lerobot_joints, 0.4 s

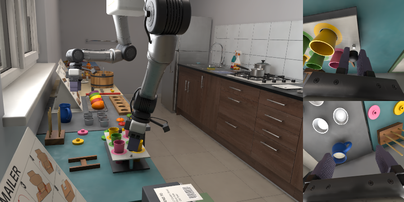R joints -20 18 -19 117 17 -87 35, 244 -183 985, 1 15 -99, 18 97 15, 94. L joints -5 62 -86 101 -24 -35 87, 57 360 879, 21 -8 -97, 35 94 0, 20. Torso joints 666. Base. Camera 265 1199 1262, -30 -92 -24, -95 30 4
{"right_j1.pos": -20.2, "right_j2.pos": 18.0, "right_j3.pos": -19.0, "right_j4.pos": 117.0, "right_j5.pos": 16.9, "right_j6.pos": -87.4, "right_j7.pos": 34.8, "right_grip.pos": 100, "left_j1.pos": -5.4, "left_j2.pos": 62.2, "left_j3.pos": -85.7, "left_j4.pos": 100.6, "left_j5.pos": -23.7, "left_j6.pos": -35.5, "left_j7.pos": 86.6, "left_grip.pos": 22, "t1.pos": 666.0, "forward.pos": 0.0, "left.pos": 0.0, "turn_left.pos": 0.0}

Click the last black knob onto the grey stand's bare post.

{"right_j1.pos": -20.3, "right_j2.pos": 18.0, "right_j3.pos": -19.0, "right_j4.pos": 117.0, "right_j5.pos": 16.9, "right_j6.pos": -87.4, "right_j7.pos": 34.8, "right_grip.pos": 100, "left_j1.pos": -5.7, "left_j2.pos": 61.9, "left_j3.pos": -85.6, "left_j4.pos": 100.2, "left_j5.pos": -24.1, "left_j6.pos": -35.8, "left_j7.pos": 86.7, "left_grip.pos": 12, "t1.pos": 666.1, "forward.pos": 0.0, "left.pos": 0.0, "turn_left.pos": 0.0}
